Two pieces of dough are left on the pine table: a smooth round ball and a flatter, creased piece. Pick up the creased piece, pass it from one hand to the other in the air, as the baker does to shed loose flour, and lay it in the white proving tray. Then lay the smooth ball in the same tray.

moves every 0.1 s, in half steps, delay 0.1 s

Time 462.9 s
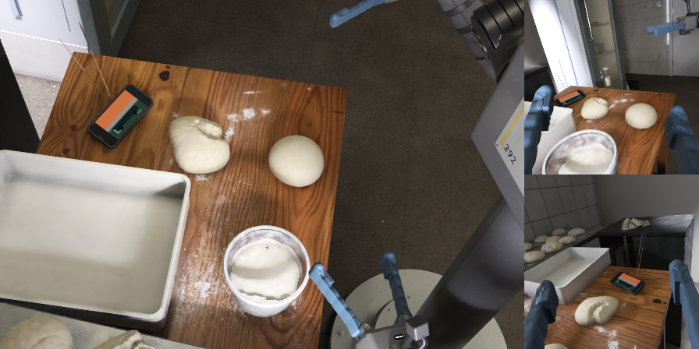C559 R546757512406507466466499594124e662796490 L554758368465507593589532531124e651775274

hold
R496504496502498500500
R487512489504496498500
R467526473508490495500
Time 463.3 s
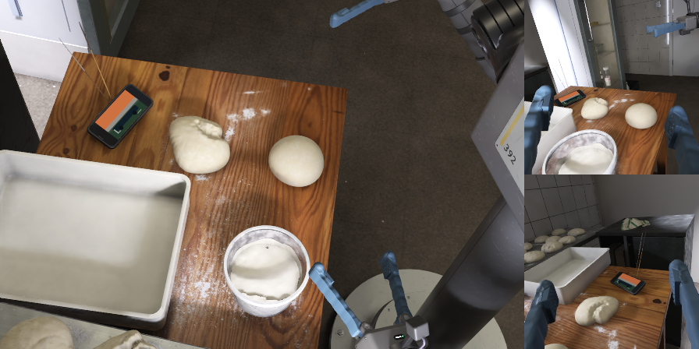C559 R545757512406507466466498594124e662796490 L554758368465507593589532531124e651775274

R447544457512486495500
R430558443515478492500
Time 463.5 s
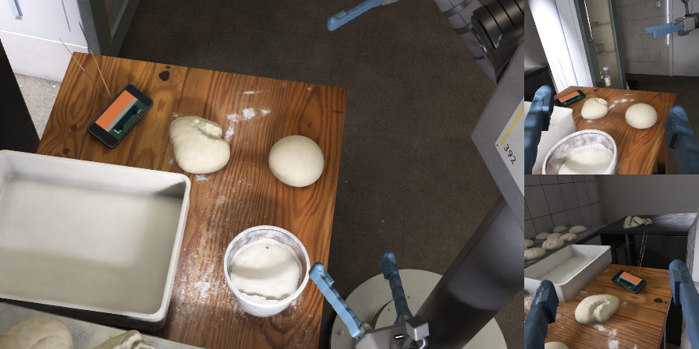C559 R542759509407509463463496593124e660796492 L554758368465507593589532531124e651775274

R419568434519474490500
R415572430523470488500e440492568
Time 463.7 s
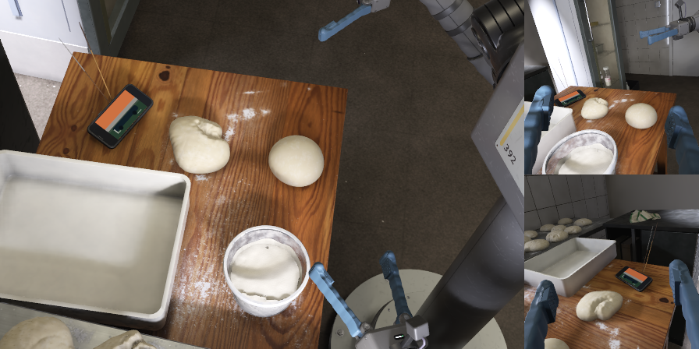C559 R536765504410513458457493590124e657796496 L554758368465507593589532531124e651775274

R414572428527468485500e429488577
R419570432529466485500
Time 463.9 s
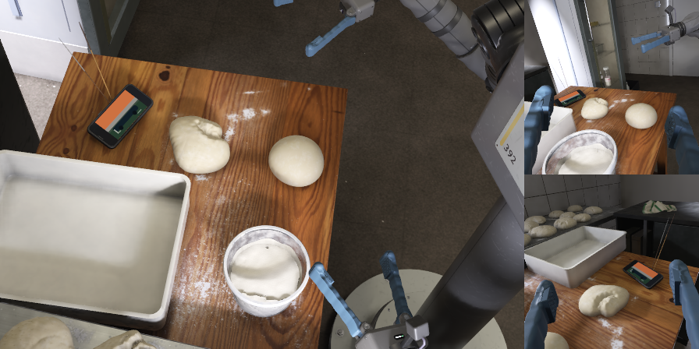C559 R529771498415519451448489585124e651796502 L554758368465507593589532531124e651775274

R425564435529464485500
R432558440529464485500
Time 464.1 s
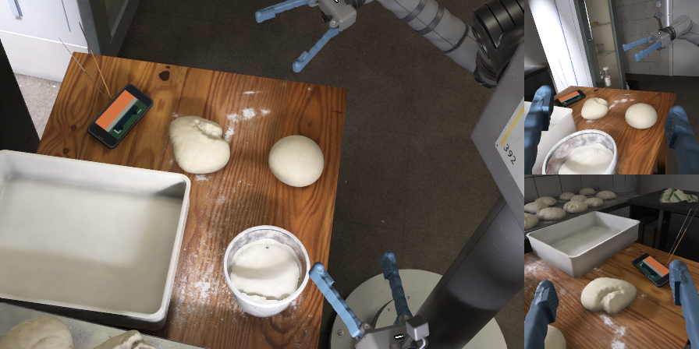C559 R521777492421526444439484578124e644794510 L554758368465507593589532531124e651775274

R436552446529464485500
R441548450529464485500
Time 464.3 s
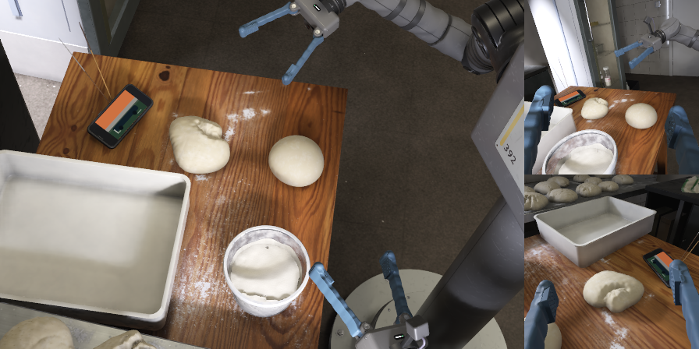C559 R516782487429534438430481569124e636790517 L554758368465507593589532531124e651775274

R445544455529466485500
R449540457529466485500e394442563
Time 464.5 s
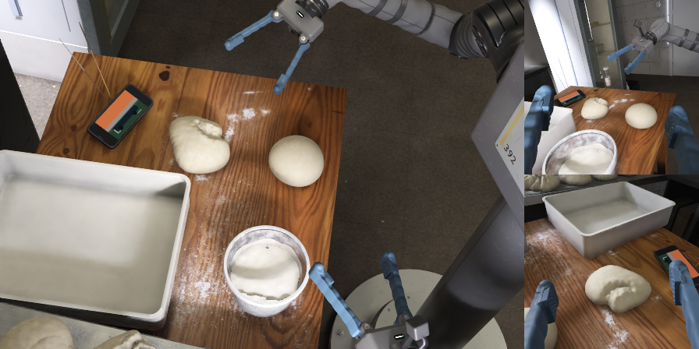C559 R510786482438543434422478559124e627786524 L554758368465507593589532531124e651775274

R454536460529466485500e391438555
R456534464529464487500e388432547
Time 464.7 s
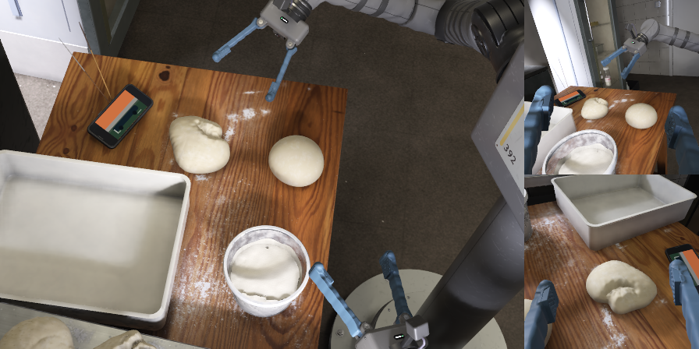C559 R506789478447551432416477549124e618781529 L554758368465507593589532531124e651775274

R461532468529464487500e390426541
R463528470529464487500e389424531
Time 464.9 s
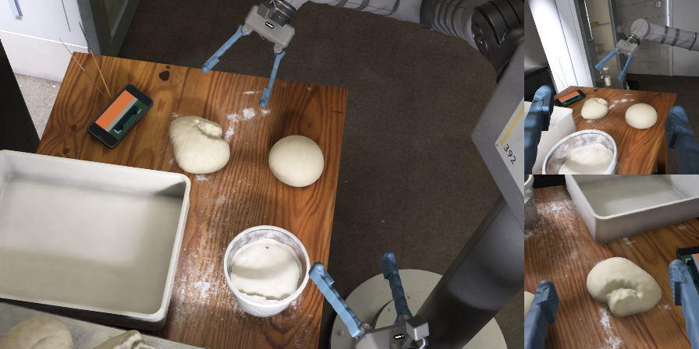C559 R502792475456558431410477538124e608774533 L554758368465507593589532531124e651775274

R465526471529466487500
R467524473529466485500
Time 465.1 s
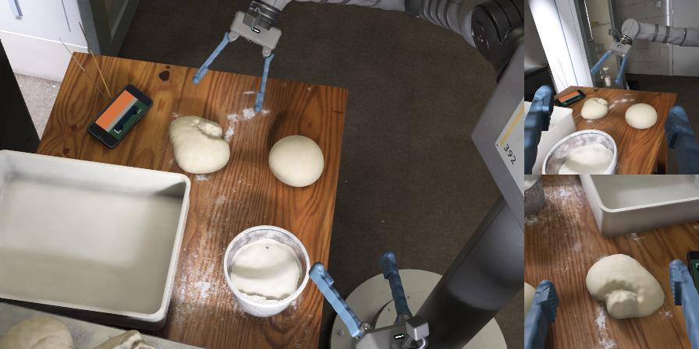C559 R499795472466566432406478526124e598768535 L554758368465507593589532531124e651775274

R470522477529466485500
R472520479529466487500
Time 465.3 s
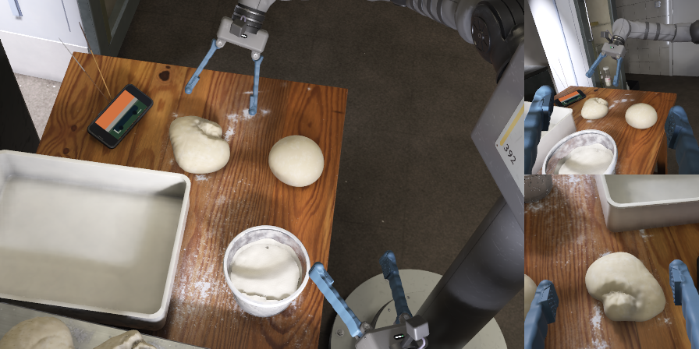C559 R496797470476573435403481514124e588761535 L554758368465507593589532531124e651775274

R472518481527466487500
R474518480527464487500
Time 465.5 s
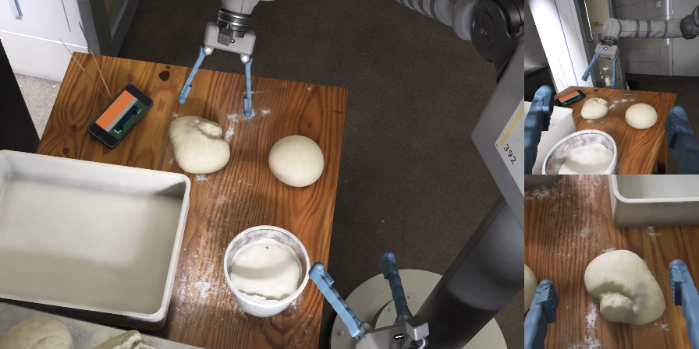C559 R494799468486579440401484502124e580757533 L554758368465507593589532531124e651775274

R474516482529464487500
R476514482527466487500
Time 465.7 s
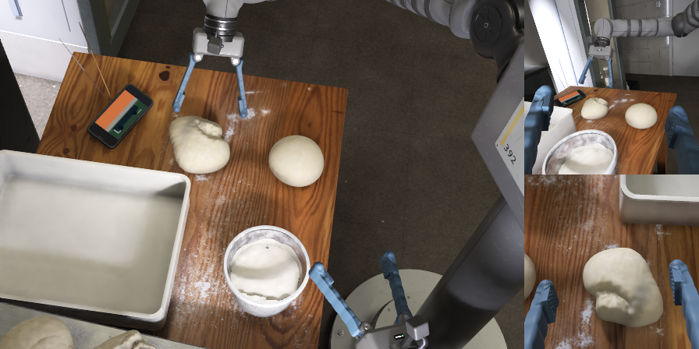C559 R492801467496583445401488490124e571755528 L554758368465507593589532531124e651775274

R478510482527468487500
R481508486521474490500
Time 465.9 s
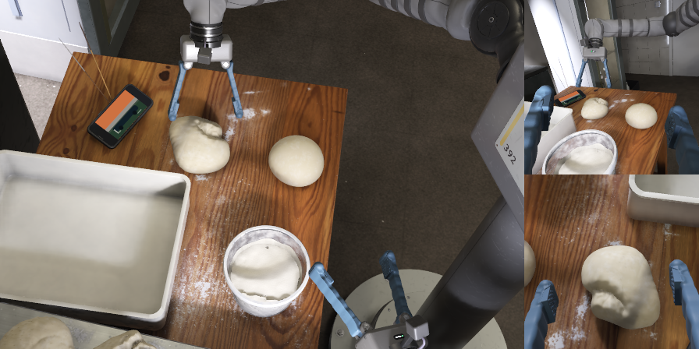C559 R490802465504588452402493479124e563753523 L554758368465507593589532531124e651775274

R487506489517480492500
R491504495
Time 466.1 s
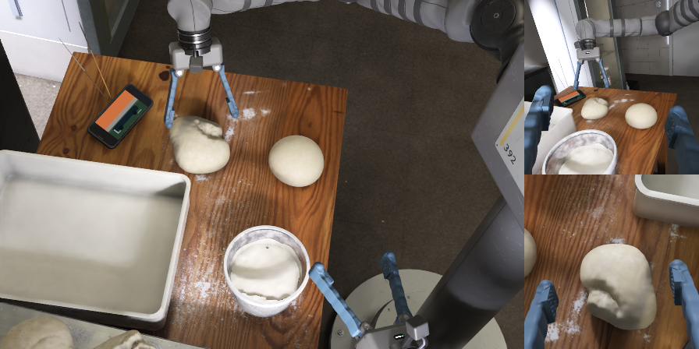C559 R488802464511590458404498471124e558751519 L554758368465507593589532531124e651775274

hold
R498500498502498500500
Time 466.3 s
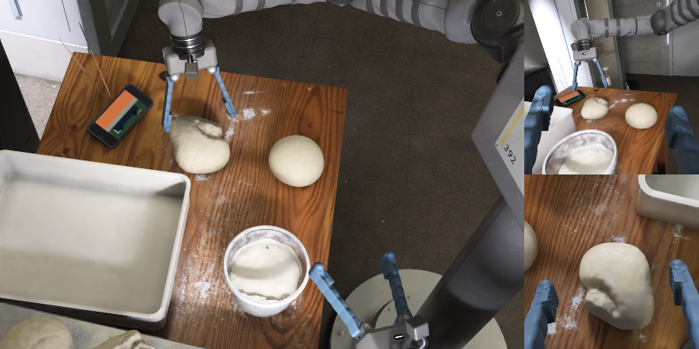C559 R487803463513591461405500468124e557750517 L554758368465507593589532531124e651775274

hold
hold
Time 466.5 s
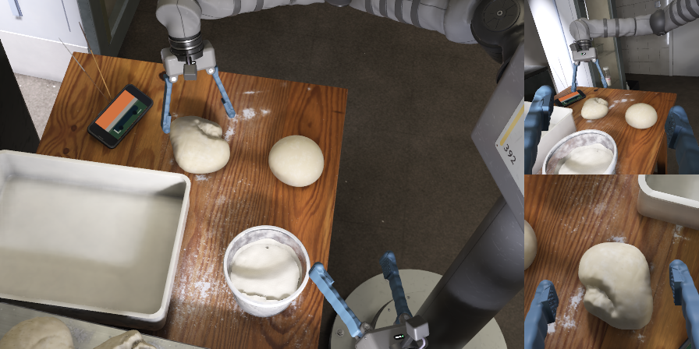C559 R487803463513591461405500468124e557750517 L554758368465507593589532531124e651775274

R500502500
R500514502
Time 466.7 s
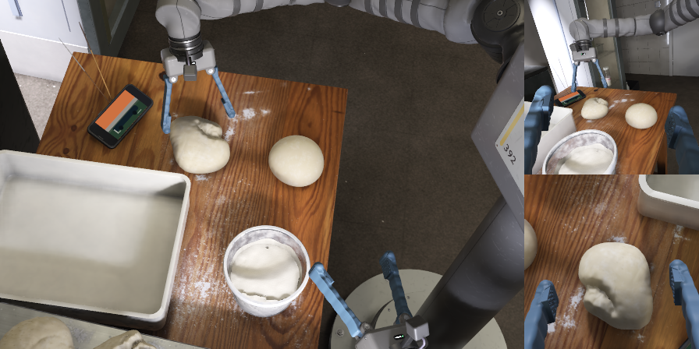C559 R487803463513591462405500468124e557750517 L554758368465507593589532531124e651775274

R501532506
R499558508
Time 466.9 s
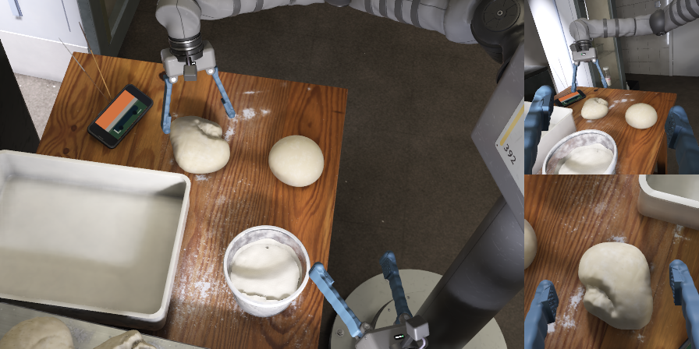C559 R487804463513591462405500468124e557751517 L554758368465507593589532531124e651775274

R499576510500502500500e511536489
R499582506
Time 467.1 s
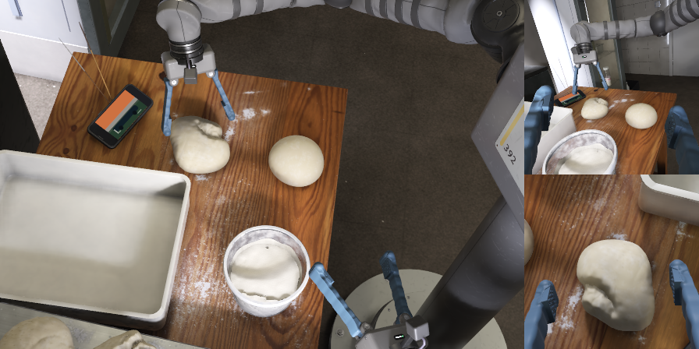C559 R487809464514591462405500468124e557753516 L554758368465507593589532531124e651775274

R500576504
R500568502
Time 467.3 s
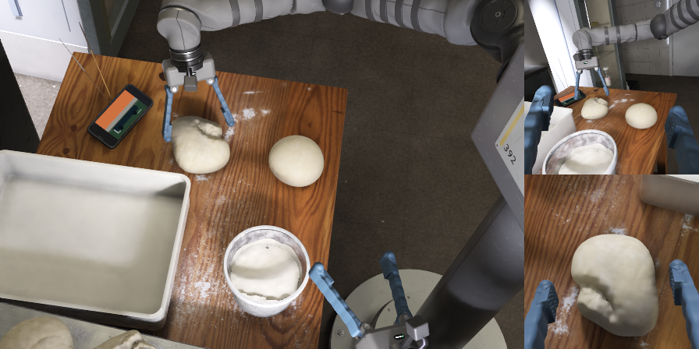C559 R487816465514591461405501468124e558756515 L554758368465507593589532531124e651775274

R500560500
R500548502
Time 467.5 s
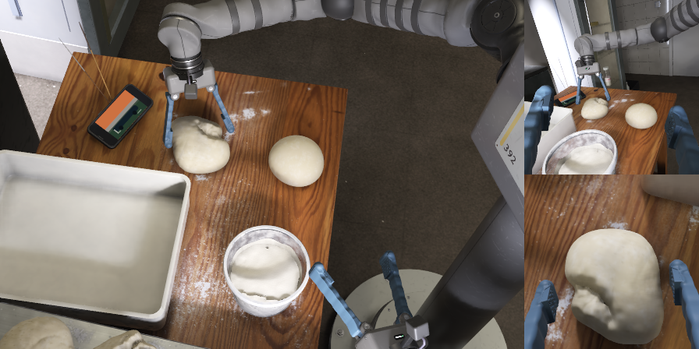C559 R487822465513591461405501468124e558759514 L554758368465507593589532531124e651775274

R500534500
R500520500
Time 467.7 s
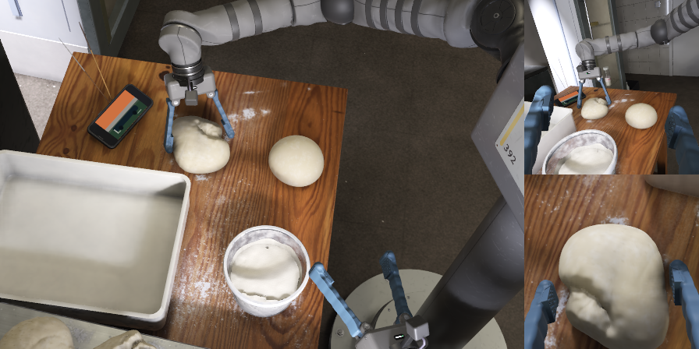C559 R487826465513591461405501468124e558760513 L554758368465507593589532531124e651775274

hold
hold
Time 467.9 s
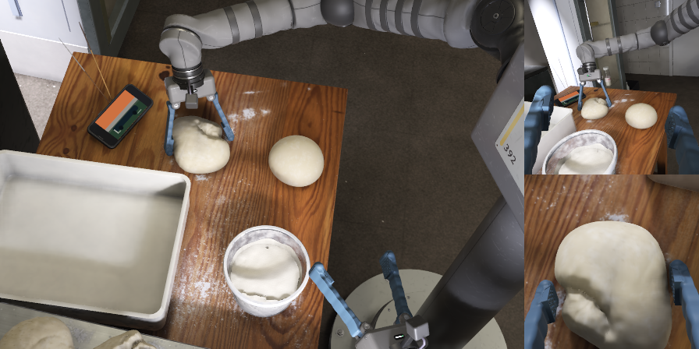C559 R487828465513591461405500468124e559760512 L554758368465507593589532531124e651775274

R500500500500500500460
R500500500500500500460
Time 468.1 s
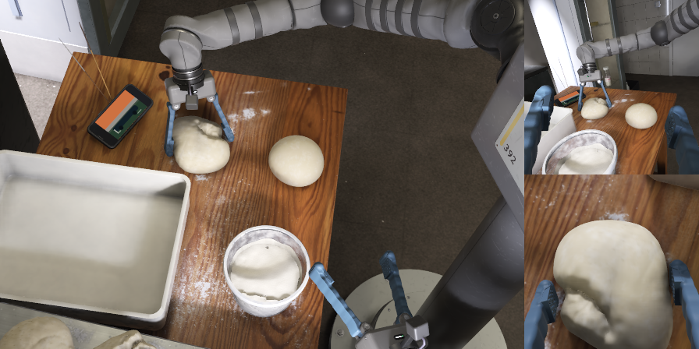C559 R487828465513591461405500468124e559760512 L554758368465507593589532531124e651775274

R500500500500500500460
hold
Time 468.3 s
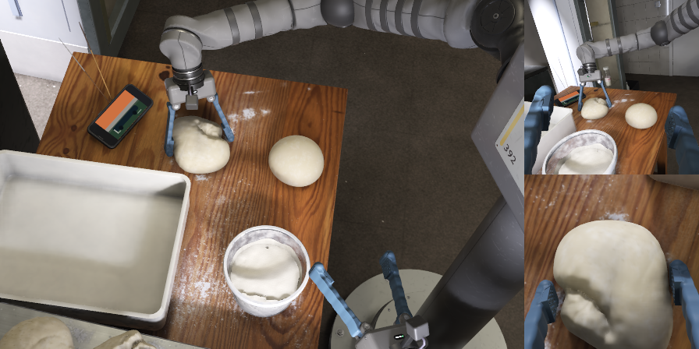C559 R487828465513591461405500468117e559760512 L554758368465507593589532531124e651775274

R500500500500500500490
R500502500500500500490
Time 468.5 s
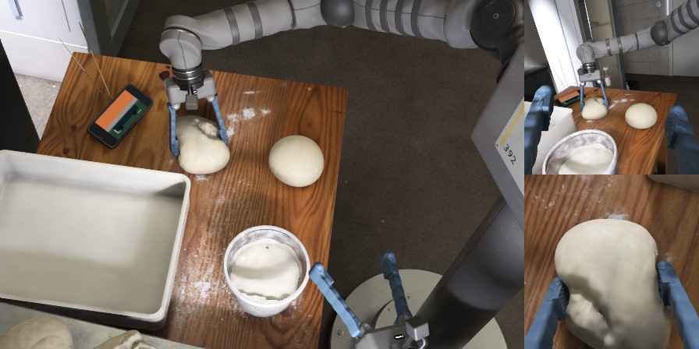C559 R487828465513591461405500468096e559760512 L554758368465507593589532531124e651775274

R500500500500500500490
R500500500500500500490
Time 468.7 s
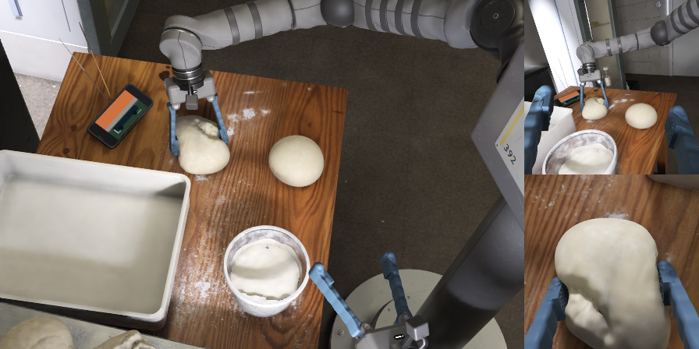C559 R487828465513591461405500468098e559760512 L554758368465507593589532531124e651775274

R500500500500500500490
R500502500500500500490
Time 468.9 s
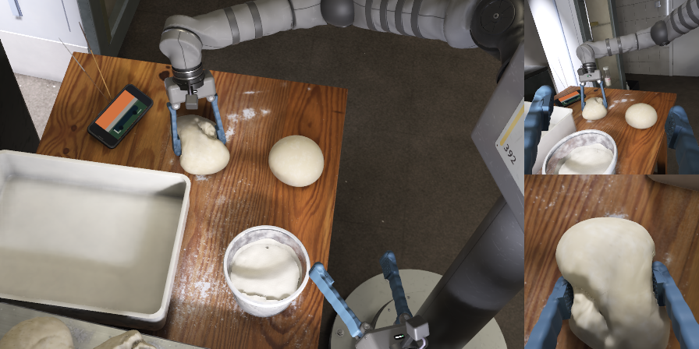C559 R487828465513591461405500468080e558760512 L554758368465507593589532531124e651775274

R500502500500500500490
R500500500500500500490
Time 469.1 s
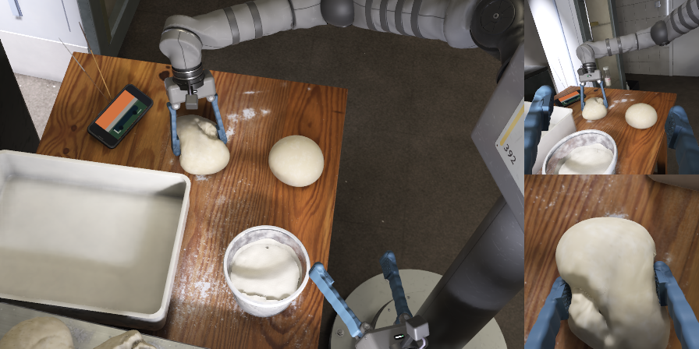C559 R487828465513591461405500468088e558760512 L554758368465507593589532531124e651775274

R500502500500500500490
R500502500500500500490
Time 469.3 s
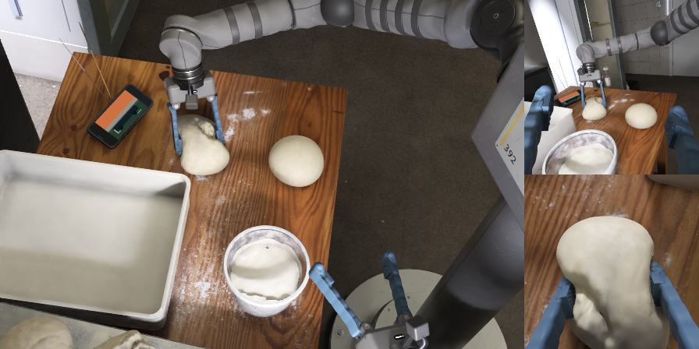C559 R487828465513591461405500468082e558760512 L554758368465507593589532531124e651775274

R500502500500500500490
hold
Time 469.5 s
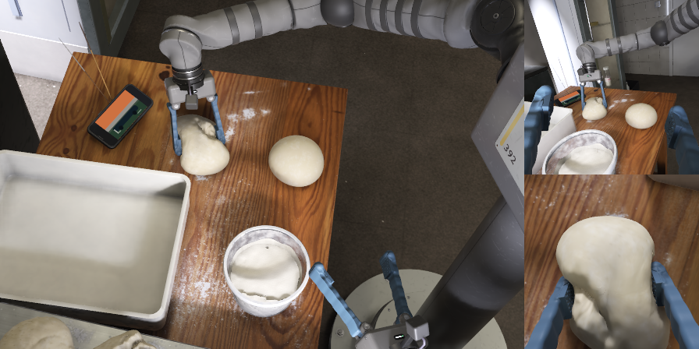C559 R487828465513591461405500468081e558760512 L554758368465507593589532531124e651775274

hold
R500502500500500500490
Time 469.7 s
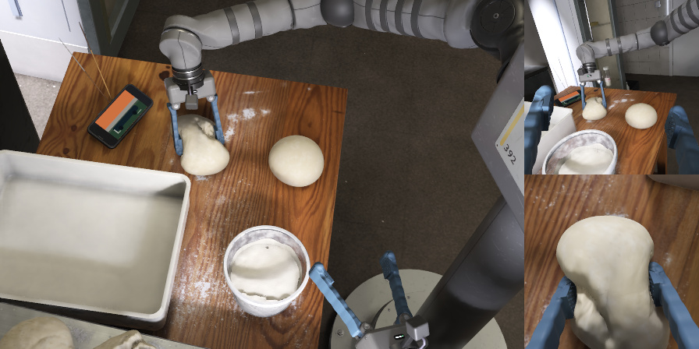C559 R487828465513591461405500468074e558760512 L554758368465507593589532531124e651775274

R500502500500500500490
R500502500500500500490
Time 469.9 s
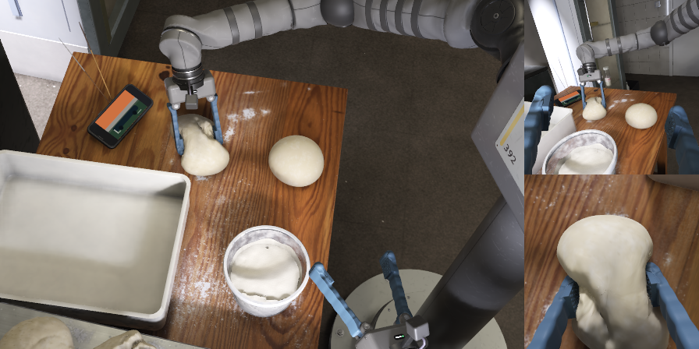C559 R487828465513591461405500468068e558760512 L554758368465507593589532531124e651775274

R500502500500500502490
R500502502500500502490
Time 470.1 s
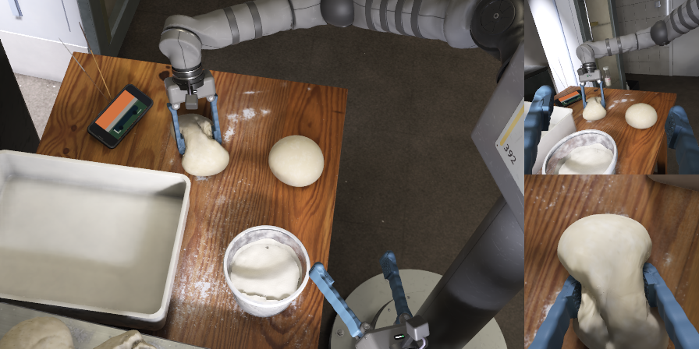C559 R487828465513591461405500468061e558760512 L554758368465507593589532531124e651775274

R500502502500500500490
R500502500500500500490
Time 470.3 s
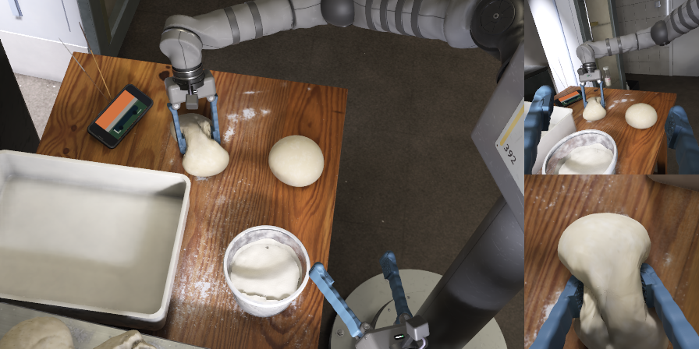C559 R487827465513591462405500468056e559760513 L554758368465507593589532531124e651775274

R500502500500500500490
hold
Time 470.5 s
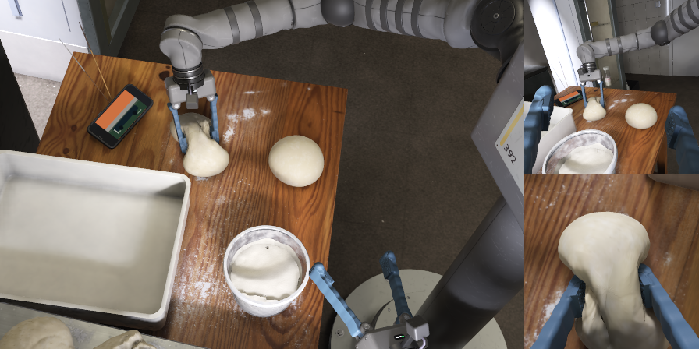C559 R487827465513591461405500468050e559760513 L554758368465507593589532531124e651775274

hold
R500492500500500500494 L493502507500498498500
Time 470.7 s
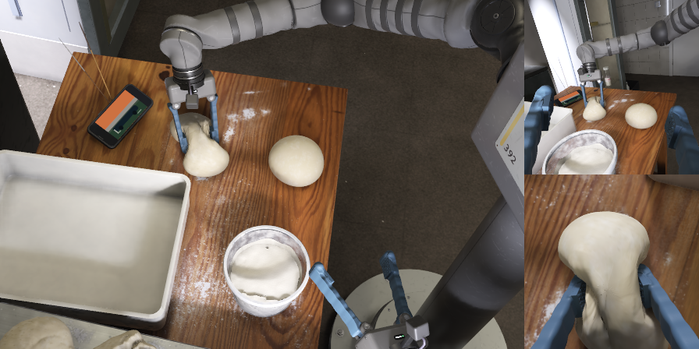C559 R487827465513591462405500468050e559760513 L554758368465507593589532531124e651775274

R500478500 L485504514498498496500
R500448500 L469508529495496490500
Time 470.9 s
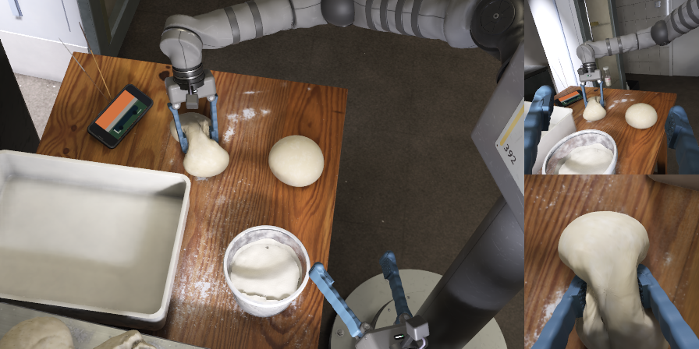C559 R487827465513591462405500468048e559760513 L554758368465507593589531532124e650775274

R498420500 L454512541493492487500
R496396504500498500500e492460519 L443516554490490481500
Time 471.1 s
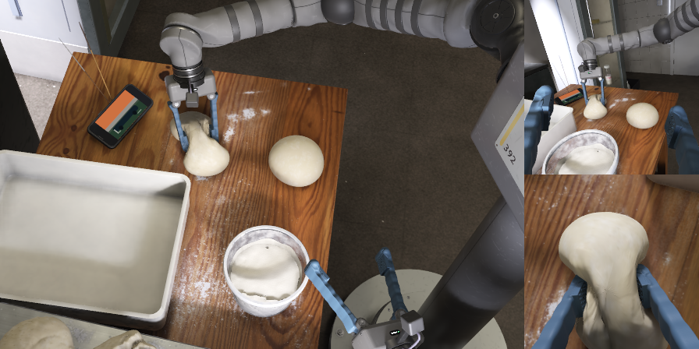C559 R487823465513591462405500468047e559757515 L551759371464510593590529532124e645775275

R497384508 L435518559488488479500
R499378506498496500500 L432518563488488479500
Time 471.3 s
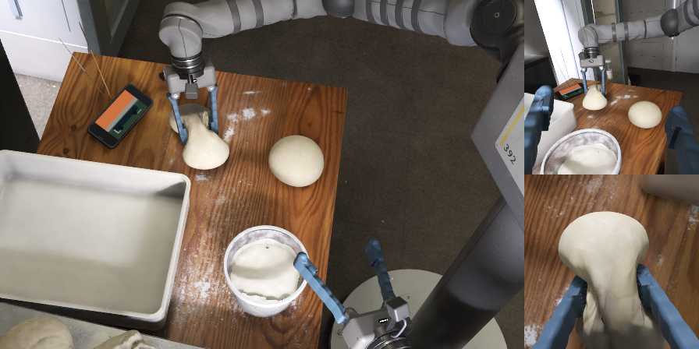C559 R487814465513592462405500468047e558754516 L546760376462514591591525534124e638774276

R500378500498494500500 L430518563488488479500
R509388473498492498500 L430518563488488479500
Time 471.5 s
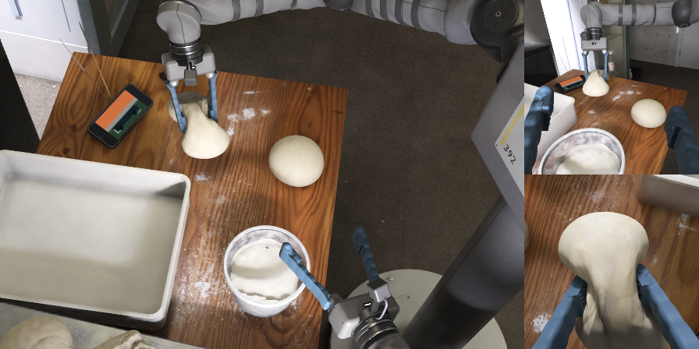C559 R487804466513592462406500467047e557749518 L540762381460520590591521536124e630773278

R519402444500490498500 L430520561488486479500
R530426413500488498500 L432520563488486479500
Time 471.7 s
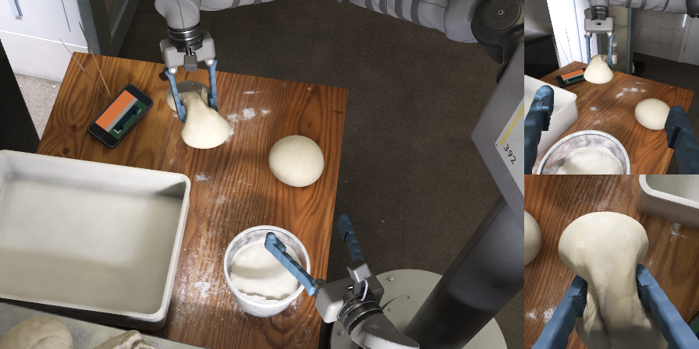C559 R487794464514591462406500465047e555745518 L534764387459525588591516538124e622771281

R538446394500486500500e475504466 L432520563488486479500
R540462381500484500500 L430518563488488477500
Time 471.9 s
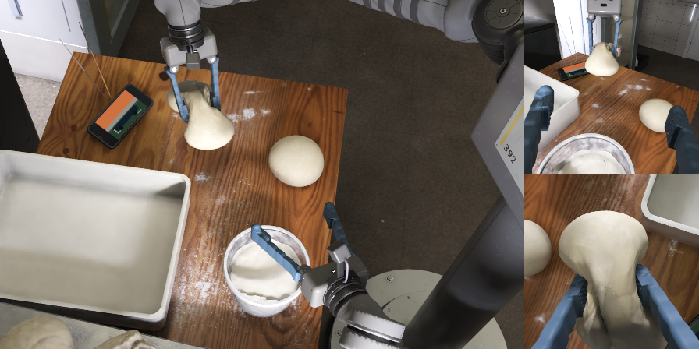C559 R490788456515592463408500461046e553745515 L528765392457531585590512541124e614770285

R542468379500486500500 L432520561488488477500
R541470383498486498500 L433518559488488479500
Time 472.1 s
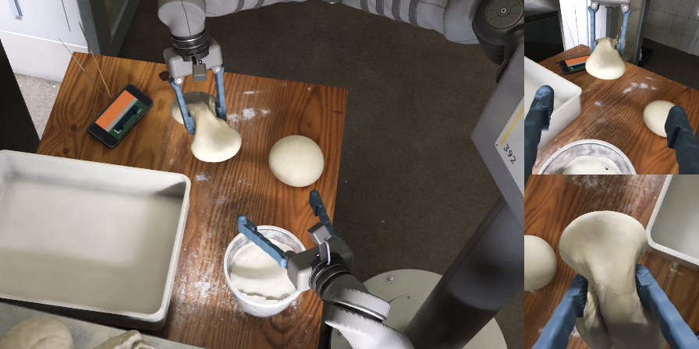C559 R494786446517592464410500457046e550746511 L522767398457536583590507544124e606768290

R536474394498488500500 L441516554488488481500
R528480419498490498500 L454512543491490487500
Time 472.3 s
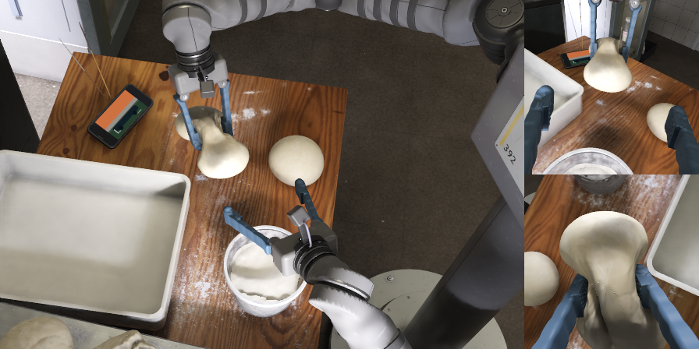C559 R497783436519592465411500454046e548747507 L516769403457542580589503546124e599766295

R519484444 L469510529493492491500
R511490471 L483504514
